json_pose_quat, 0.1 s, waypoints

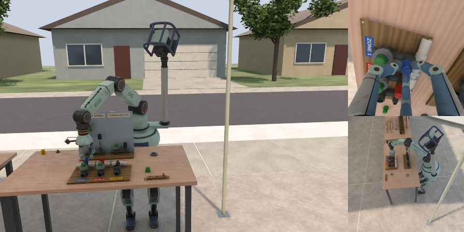R 514 -291 88, 0 0 -100, -96 27 0, 19, tips 0 -17 146, 16 10 146, -14 8 147. Base. Camera 2027 84 685, -97 9 -23, 10 100 -1
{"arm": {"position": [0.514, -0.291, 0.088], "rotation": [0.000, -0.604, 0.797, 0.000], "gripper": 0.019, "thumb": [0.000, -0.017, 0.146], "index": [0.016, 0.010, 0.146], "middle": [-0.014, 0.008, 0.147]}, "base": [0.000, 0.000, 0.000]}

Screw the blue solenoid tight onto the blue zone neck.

{"arm": {"position": [0.514, -0.292, 0.087], "rotation": [-0.001, -0.576, 0.817, 0.000], "gripper": 0.005, "thumb": [0.000, -0.008, 0.142], "index": [0.005, 0.005, 0.141], "middle": [-0.003, 0.000, 0.141]}, "base": [0.001, 0.000, 0.001]}
